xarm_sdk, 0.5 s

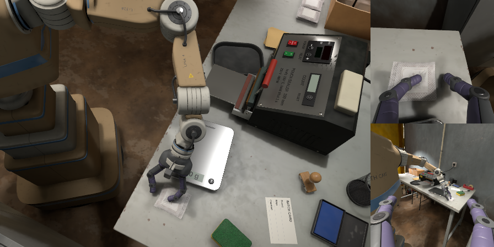R 294 -83 301, -10 99 -7, 99 10 6, 126, tips 0 -74 146, 0 74 147. L 442 460 17, 48 -43 -76, -57 -81 10, 39, tips 0 29 146, 0 -27 146. Camera 620 460 798, -44 13 -89, 19 98 4
right.set_servo_cartesian([293.8, -82.6, 300.9, 140.2, -84.7, 135.4])
right.set_gripper_position(850)
right.move_thumb(0.0, -74.4, 146.1)
right.move_index(0.0, 73.6, 146.7)
left.set_servo_cartesian([442.2, 460.1, 17.4, 172.8, -39.8, -30.5])
left.set_gripper_position(266)
left.move_thumb(0.0, 28.9, 146.2)
left.move_index(0.0, -27.2, 146.3)

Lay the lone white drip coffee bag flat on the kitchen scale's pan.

right.set_servo_cartesian([293.6, -82.5, 301.0, 139.4, -84.7, 136.2])
left.set_servo_cartesian([415.6, 424.1, 15.4, 172.6, -39.8, -30.3])
left.set_gripper_position(277)
left.move_thumb(0.0, 28.9, 146.3)
left.move_index(0.0, -29.2, 147.3)
